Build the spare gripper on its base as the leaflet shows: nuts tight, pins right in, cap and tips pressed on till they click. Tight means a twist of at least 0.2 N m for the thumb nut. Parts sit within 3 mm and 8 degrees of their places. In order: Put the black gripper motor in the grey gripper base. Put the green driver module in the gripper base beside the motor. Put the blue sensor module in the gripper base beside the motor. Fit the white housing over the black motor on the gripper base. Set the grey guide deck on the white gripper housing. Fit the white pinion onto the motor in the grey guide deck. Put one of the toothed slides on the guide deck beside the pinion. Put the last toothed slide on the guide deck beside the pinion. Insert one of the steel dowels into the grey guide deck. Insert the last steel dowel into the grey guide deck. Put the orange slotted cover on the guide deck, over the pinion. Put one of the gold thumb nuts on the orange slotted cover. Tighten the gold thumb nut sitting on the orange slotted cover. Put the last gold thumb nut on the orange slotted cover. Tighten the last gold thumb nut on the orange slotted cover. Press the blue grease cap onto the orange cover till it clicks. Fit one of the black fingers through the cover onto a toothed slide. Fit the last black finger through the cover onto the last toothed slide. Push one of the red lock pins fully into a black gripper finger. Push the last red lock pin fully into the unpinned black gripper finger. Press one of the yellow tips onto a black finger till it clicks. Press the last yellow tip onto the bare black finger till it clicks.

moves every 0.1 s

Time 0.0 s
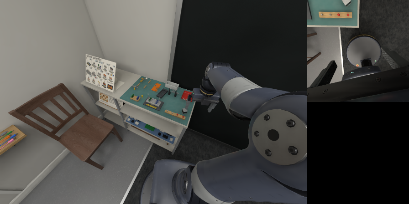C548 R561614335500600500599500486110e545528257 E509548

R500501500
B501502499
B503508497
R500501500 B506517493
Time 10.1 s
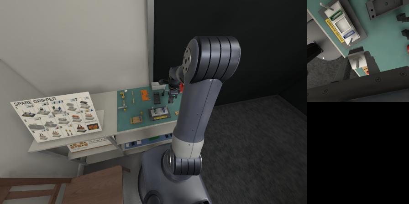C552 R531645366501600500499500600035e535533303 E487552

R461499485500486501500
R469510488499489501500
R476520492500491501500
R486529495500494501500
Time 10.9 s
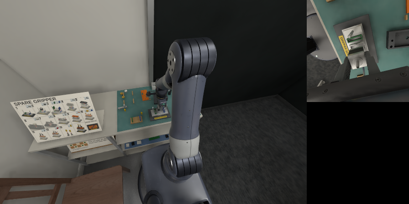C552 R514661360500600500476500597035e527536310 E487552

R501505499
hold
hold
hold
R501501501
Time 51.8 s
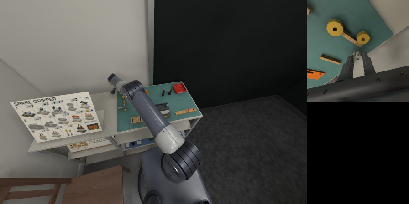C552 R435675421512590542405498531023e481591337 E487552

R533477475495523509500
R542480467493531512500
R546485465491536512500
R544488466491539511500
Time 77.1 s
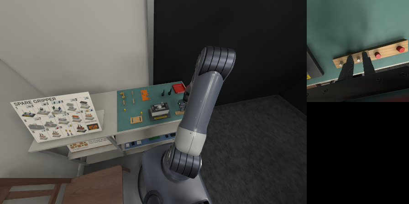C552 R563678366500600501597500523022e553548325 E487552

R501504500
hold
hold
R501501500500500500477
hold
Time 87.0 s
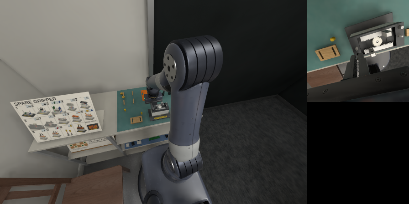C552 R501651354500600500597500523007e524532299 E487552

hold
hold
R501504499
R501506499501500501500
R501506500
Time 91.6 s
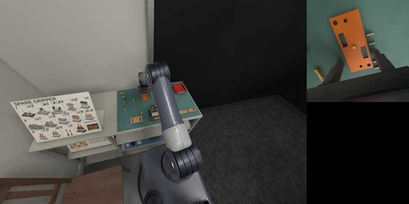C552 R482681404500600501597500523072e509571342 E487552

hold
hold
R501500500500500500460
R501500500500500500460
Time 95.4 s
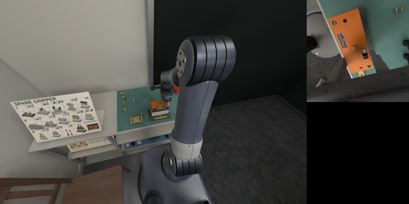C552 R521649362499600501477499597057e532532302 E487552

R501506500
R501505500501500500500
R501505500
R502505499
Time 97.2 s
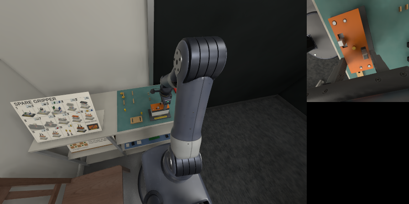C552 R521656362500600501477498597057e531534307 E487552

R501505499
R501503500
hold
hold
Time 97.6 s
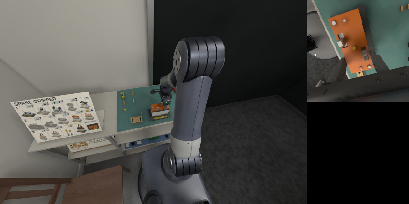C552 R521657362500600501477499597057e531535308 E487552

hold
R501503500500500500510
R501503500500500500508
R501502500
hold
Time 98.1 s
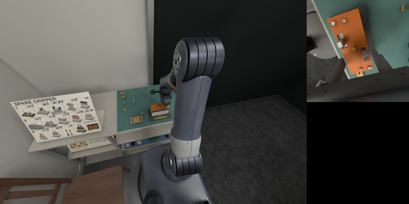C552 R520657362500600501477499597065e531535308 E487552

R502494500
R501484500
R497477502500501501473
R490476506500501502500
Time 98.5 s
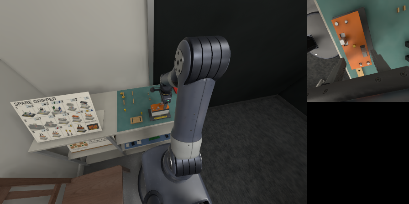C552 R520651362499600501477499597057e531533304 E487552

R479483513500501502500
R466493520500502503500
R456504525500503504500
R451511528500503504500
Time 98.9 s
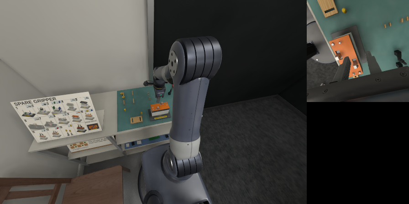C552 R506647370496600501480498598038e527535307 E487552

R448515530499503505500
R446516531500504506500
R447516530500504507500
R446515530500504507500
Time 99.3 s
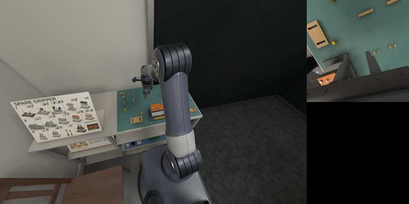C552 R482653383488599501486498599038e517544320 E487552

R447515530500504507500
R448515530500505507500
R447515530500505507500
R447515530499504506500
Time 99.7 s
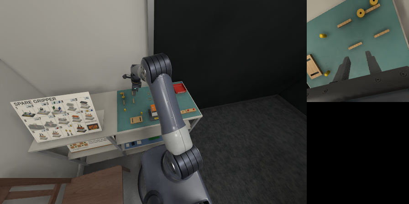C552 R458659396479598500493498600038e506558331 E487552

R447515530499503506500
R447516530500503506500
R451516528500503505500
R458518525500503504500
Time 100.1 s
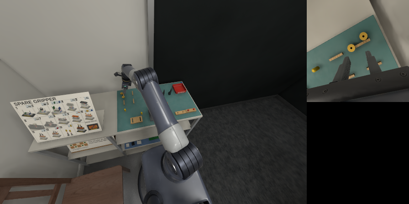C552 R435665408472596500497499600038e495580341 E487552

R470519518500502504500
R484518509
R494513504501501502500
R499507501
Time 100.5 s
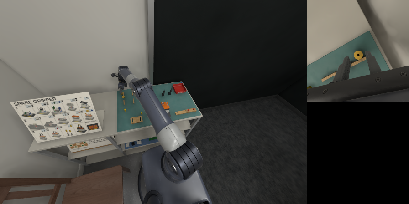C552 R426673413469595500499500600038e490596344 E487552

R501503500
hold
hold
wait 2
R502500498
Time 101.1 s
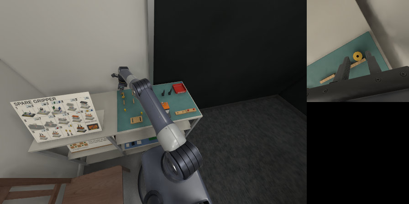C552 R426673413469595501499499600038e490596344 E487552

hold
R502499498
hold
hold
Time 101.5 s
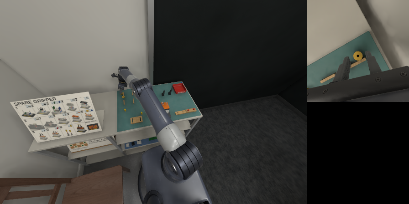C552 R426673413469595501499499600038e490595344 E487552

hold
R502506498500498500500
R502512497500496500500
R501514498500497500500
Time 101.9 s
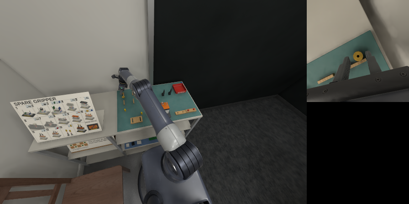C552 R426676413469595499496499600038e490597345 E487552

R501512498500498500500
R502509498
R502506499
hold
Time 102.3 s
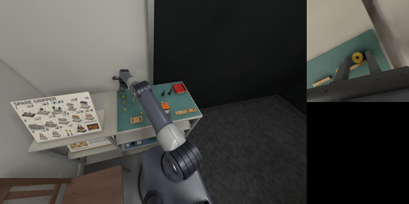C552 R426680413469595499495499600038e490600345 E487552

hold
R501500498500500500462
hold
hold
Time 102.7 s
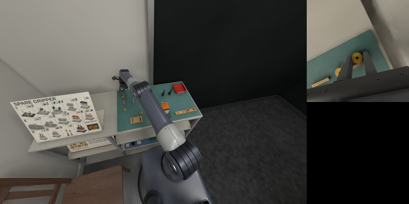C552 R426680413469595499495499600024e490601345 E487552

hold
hold
hold
R504489495
R506479493
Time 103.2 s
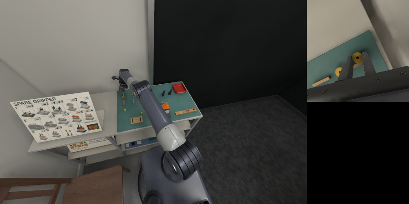C552 R426677413469595499495499600024e490599345 E487552

R518473486500499500500
R529476478500498500500
R539478470500498500500
R546482465500497500500
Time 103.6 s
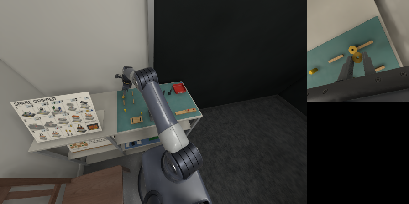C552 R439667403469595499492498600024e496577340 E487552

R551483462499496499500
R552484461499496499500
R552484460499496500500
R551484461500496500500
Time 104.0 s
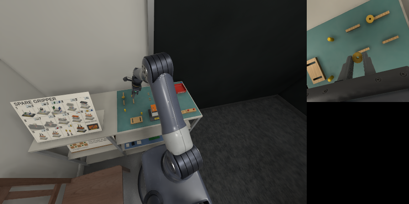C552 R458661389469595497487499599024e508555330 E487552

R552484461500495500500
R552484461499495500500
R551485461499496499500
R551485462500496499500
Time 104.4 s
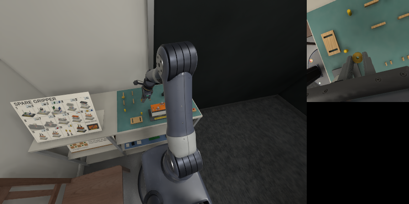C552 R483653370469595495480498598024e521541317 E487552

R547486465500497500500
R543488469499497500500
R532494477
R522499485
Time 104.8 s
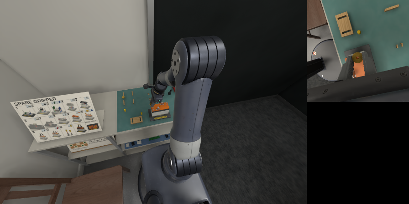C552 R499649358469595494477499597024e529534305 E487552

R512502493
R506503497
hold
hold
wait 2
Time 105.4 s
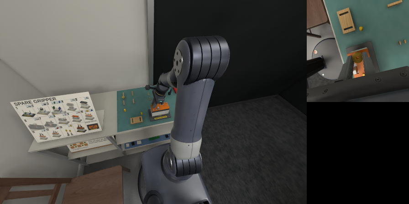C552 R501650357470595494477499597024e531533304 E487552

hold
R501501501
hold
hold
R501501500
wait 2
R501503499
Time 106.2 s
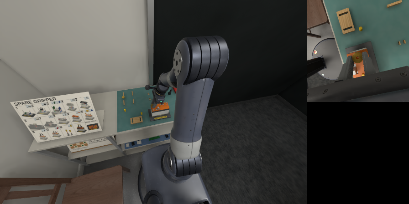C552 R501650357470595494477499597024e530533304 E487552

R501506499
R501507499
R502505499
R502504500
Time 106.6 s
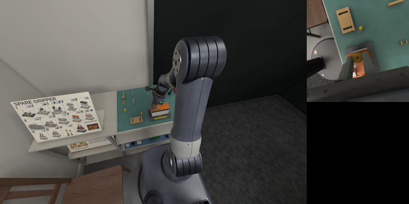C552 R501652357470595494477499597024e530534306 E487552

R501504500
R501504500
R501504500
hold
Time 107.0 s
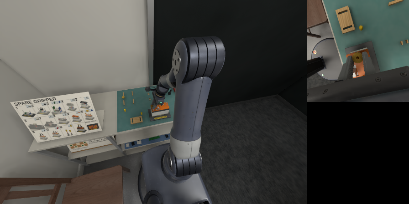C552 R501653357470595494477499597023e530534307 E487552

hold
R501502500
R501501500500500500510
R501501500500500500508
hold
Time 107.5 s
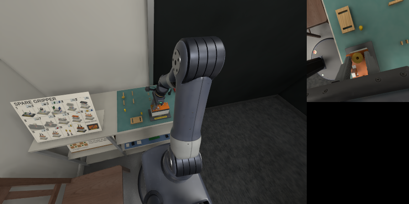C552 R501653357470595494477499597031e530534307 E487552

hold
R501501500500500499500
R501501500502500491500
R501501499503500484500
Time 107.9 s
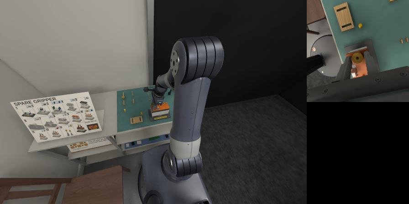C552 R501653357478597495477500597031e529534306 E487552

R501500499504500480500
R502499501505497481500
R501499501504482489500
R501501500502466496500
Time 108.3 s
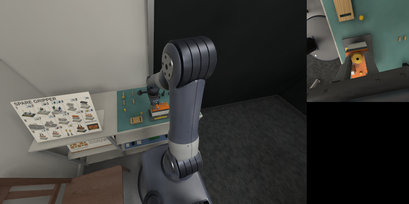C552 R501653357500600501460499592031e524533303 E487552

R502501500500457499500
R502501499500456500500
R502501500500457500500
R501501500500457500500
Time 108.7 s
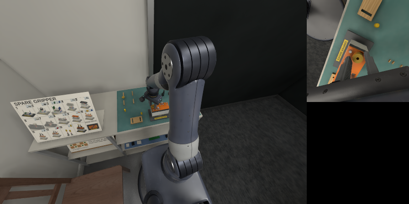C552 R501653357500600501412500548031e524533303 E487552

R501501500500456500500
R501501499500459500468
R501500499500475500500
R501500500
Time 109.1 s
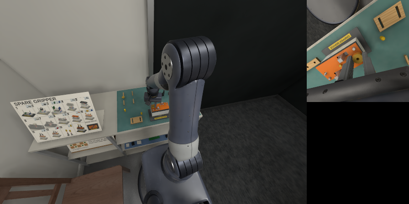C552 R501653357501600501400500503023e523533303 E487552

R501500501500499501500
hold
hold
R501502500500513500500
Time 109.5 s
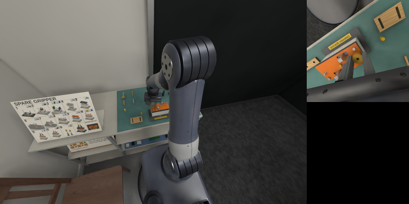C552 R501653357500600500400500504022e524533303 E487552

R501502500500527500500
R501503500500541500500
R501503500500552500500
R501502500500557501500
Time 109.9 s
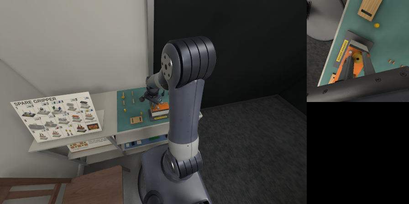C552 R501653357500600500423500564022e523533303 E487552

R501502500500559501500
R501502500500560500500
R501502500500558500500
R501502500500558500500
